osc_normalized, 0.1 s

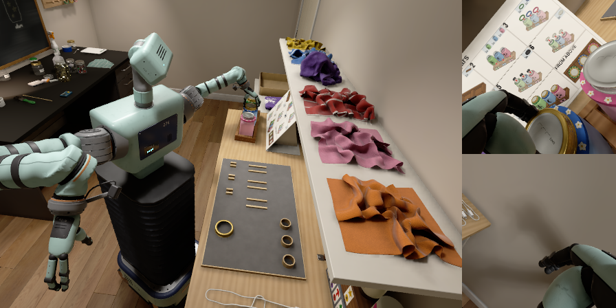R 357 -460 321, 0 0 -100, 50 -87 0, 81, tips 13 -10 103, 18 89 104, 3 90 105. L 79 716 148, -1 0 -100, -92 -40 1, 64, tips 18 -2 105, 16 -80 106, 2 -79 105. Base. Camera 758 -533 852, -42 67 -61, 81 58 7

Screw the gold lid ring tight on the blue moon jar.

[0.000, 0.000, 0.000, 0.000, 0.000, 0.000, -1.00, 0.000, 0.000, 0.000, 0.000, 0.000, 0.000, 0.000, 0.000, 0.000, 0.000, 0.000, 0.000, 0.000, 0.000, -0.021, -0.23, -0.007, 0.000, 0.000, 0.006, -0.006, 0.000, 0.000, 0.000, 0.000, 0.000, 0.000, 0.000]
